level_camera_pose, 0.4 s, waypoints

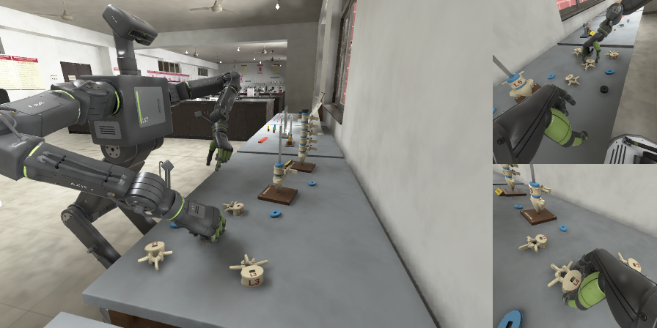R -105 367 535, -2 90 44, 100 -1 6, 33, tips 15 14 124, 15 79 126, 7 43 74, -10 40 66, -21 39 60. L -135 290 870, -33 91 -23, -56 0 83, 40, tips 15 -9 124, 15 -85 126, 6 -44 74, -10 -40 66, -22 -39 59. Base. Camera 391, 0 31 95, 100 1 0
R474592384498590544600499506033t500500500i500500500m500500500r500500500l500500500 L466572467467591477444500583040t500500500i500500500m500500500r500500500l500500500 B500500500

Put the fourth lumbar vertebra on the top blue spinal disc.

R474592384498590544600499506015t500504500i500495500
